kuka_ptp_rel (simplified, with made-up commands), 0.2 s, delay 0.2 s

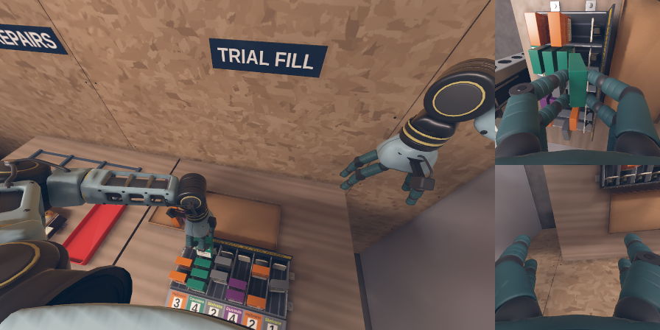R joints 100 50 -85 109 100 -99 -30, 441 -181 443, 0 0 -100, 0 100 0, 112, tips 19 -66 131, 19 66 131, -19 66 131, -19 -66 131. L joints 58 67 -91 130 -111 78 70, 286 217 196, -16 -1 -99, 98 9 -16, 18, tips 19 17 130, 19 -17 130, -19 -16 130, -19 17 130. Torso joints 937. Base. Head 17 49. Camera 129 24 785, 63 20 -75, 30 -95 0

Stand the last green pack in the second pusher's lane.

L: PTP_REL {A1 -2.93, A2 -2.45, A3 -1.39, A4 -4.37, A5 -3.47, A6 -3.46, A7 -0.17}
L: GRIP(2.9)
